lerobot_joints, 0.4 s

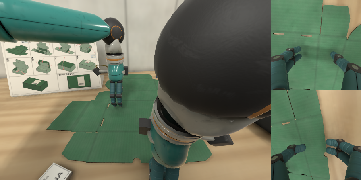R joints 82 36 -93 128 54 -83 -59, 307 -54 27, 22 -2 -98, -97 12 -22, 48, tips 0 -33 130, 12 32 130, -12 32 130. L joints 77 31 -69 75 75 -84 -122, 512 70 32, -1 1 -100, 100 1 -1, 79, tips 0 49 146, 12 -47 147, -12 -47 147. Torso joints 476. Base. Head 0 33. Camera 197 0 269, 84 0 -55, 0 -100 0
{"right_j1.pos": 82.5, "right_j2.pos": 36.4, "right_j3.pos": -93.3, "right_j4.pos": 127.6, "right_j5.pos": 54.4, "right_j6.pos": -83.2, "right_j7.pos": -59.0, "right_grip.pos": 38, "right_thumb_x.pos": 0.0, "right_thumb_y.pos": -32.9, "right_thumb_z.pos": 129.7, "right_index_x.pos": 11.5, "right_index_y.pos": 31.9, "right_index_z.pos": 130.4, "right_middle_x.pos": -11.5, "right_middle_y.pos": 31.9, "right_middle_z.pos": 130.4, "left_j1.pos": 77.3, "left_j2.pos": 30.9, "left_j3.pos": -69.4, "left_j4.pos": 74.5, "left_j5.pos": 74.5, "left_j6.pos": -84.2, "left_j7.pos": -121.6, "left_grip.pos": 63, "left_thumb_x.pos": 0.0, "left_thumb_y.pos": 49.0, "left_thumb_z.pos": 145.7, "left_index_x.pos": 11.5, "left_index_y.pos": -47.4, "left_index_z.pos": 146.7, "left_middle_x.pos": -11.5, "left_middle_y.pos": -47.4, "left_middle_z.pos": 146.7, "t1.pos": 476.3, "forward.pos": 0.0, "left.pos": 0.0, "turn_left.pos": 0.0, "pan.pos": 0.0, "tilt.pos": 33.0}

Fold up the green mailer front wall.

{"right_j1.pos": 82.5, "right_j2.pos": 36.4, "right_j3.pos": -93.3, "right_j4.pos": 127.6, "right_j5.pos": 54.4, "right_j6.pos": -83.2, "right_j7.pos": -59.0, "right_grip.pos": 38, "right_thumb_x.pos": 0.0, "right_thumb_y.pos": -32.8, "right_thumb_z.pos": 129.9, "right_index_x.pos": 11.5, "right_index_y.pos": 32.7, "right_index_z.pos": 130.5, "right_middle_x.pos": -11.5, "right_middle_y.pos": 32.7, "right_middle_z.pos": 130.5, "left_j1.pos": 76.6, "left_j2.pos": 30.4, "left_j3.pos": -69.7, "left_j4.pos": 73.6, "left_j5.pos": 73.9, "left_j6.pos": -83.3, "left_j7.pos": -122.1, "left_grip.pos": 63, "left_thumb_x.pos": 0.0, "left_thumb_y.pos": 49.4, "left_thumb_z.pos": 145.6, "left_index_x.pos": 11.5, "left_index_y.pos": -47.7, "left_index_z.pos": 146.7, "left_middle_x.pos": -11.5, "left_middle_y.pos": -47.7, "left_middle_z.pos": 146.7, "t1.pos": 476.3, "forward.pos": 0.0, "left.pos": 0.0, "turn_left.pos": 0.0, "pan.pos": 0.0, "tilt.pos": 33.0}
